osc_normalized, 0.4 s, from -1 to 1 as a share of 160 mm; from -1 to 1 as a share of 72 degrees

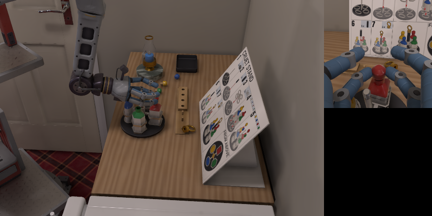R 531 454 146, 64 72 -27, 75 -66 1, 36, tips 18 -26 146, 18 26 147, -18 18 150, -18 -16 150. Base. Camera 1194 -200 827, -54 56 -62, 72 69 0

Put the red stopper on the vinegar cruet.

[0.000, 0.001, -0.023, -0.005, 0.007, 0.000, 0.43, 0.000, 0.000, 0.000, 0.000, 0.000, 0.000, 0.000, 0.000, 0.000, 0.000, 0.000, 0.000, 0.000, 0.000, 0.000]
